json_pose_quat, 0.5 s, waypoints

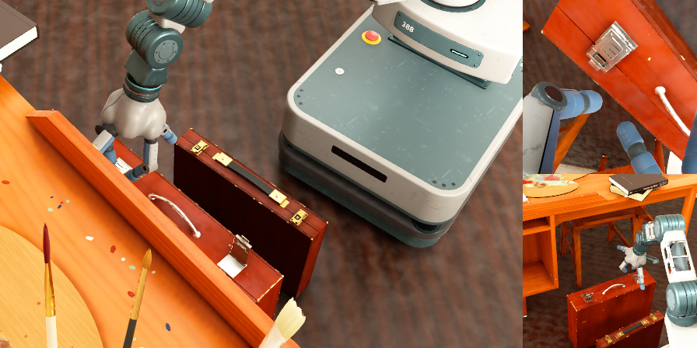R 691 -284 407, 32 -4 -95, 12 99 0, 29, tips 0 -24 157, 124 0 138, 0 24 158, -124 0 138. Camera 1275 294 1459, -55 -28 -79, -57 82 10
{"arm": {"position": [0.691, -0.284, 0.407], "rotation": [0.164, 0.057, 0.985, -0.010], "gripper": 0.029, "thumb": [0.000, -0.024, 0.157], "index": [0.124, 0.000, 0.138], "middle": [0.000, 0.024, 0.158], "ring": [-0.124, 0.000, 0.138]}}

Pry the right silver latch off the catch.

{"arm": {"position": [0.685, -0.327, 0.380], "rotation": [0.166, 0.058, 0.984, -0.010], "thumb": [0.000, -0.025, 0.157], "middle": [0.000, 0.024, 0.157]}}
